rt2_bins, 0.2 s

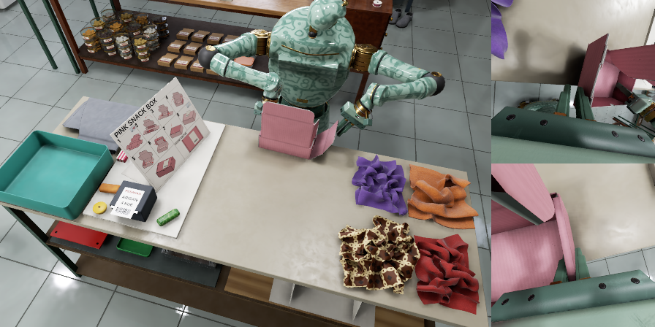R 549 -120 822, 43 -3 -90, -6 -100 1, 9. L 544 180 892, 25 -49 -83, -5 -87 50, 11. Base. Camera 1585 68 1927, -60 -16 -78, -25 97 0

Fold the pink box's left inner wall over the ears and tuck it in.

0 128 128 128 128 128 128 240 131 102 144 140 112 135 228 128 128 128
